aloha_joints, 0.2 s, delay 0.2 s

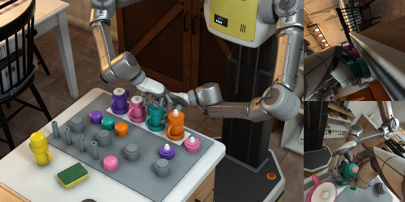R joints 77 47 -90 85 -50 60 94, 545 -61 114, 0 0 -100, -52 86 0, 49, tips 13 17 134, 27 82 135, 8 82 135, -11 47 60. L joints 60 35 -107 109 -45 -51 40, 541 -63 54, 93 -16 -33, 16 99 -1, 50, tips 13 -17 134, 27 -83 135, 7 -82 135, -10 -82 131. Torso joints 835. Base. Camera 1700 908 1366, -59 -51 -63, -63 77 -3
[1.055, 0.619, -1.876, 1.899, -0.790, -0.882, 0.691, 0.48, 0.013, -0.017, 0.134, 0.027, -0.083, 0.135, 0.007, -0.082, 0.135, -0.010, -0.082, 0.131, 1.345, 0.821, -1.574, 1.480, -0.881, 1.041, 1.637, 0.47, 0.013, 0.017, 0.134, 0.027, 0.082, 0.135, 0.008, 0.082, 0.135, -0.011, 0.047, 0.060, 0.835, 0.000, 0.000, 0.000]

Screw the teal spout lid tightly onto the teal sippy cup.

[1.049, 0.608, -1.876, 1.904, -0.770, -0.920, 0.672, 0.49, 0.013, -0.015, 0.134, 0.027, -0.084, 0.135, 0.008, -0.084, 0.135, -0.010, -0.083, 0.131, 1.341, 0.826, -1.573, 1.485, -0.879, 1.023, 1.655, 0.48, 0.013, 0.016, 0.134, 0.027, 0.083, 0.135, 0.008, 0.083, 0.135, -0.011, 0.047, 0.060, 0.835, 0.000, 0.000, 0.000]
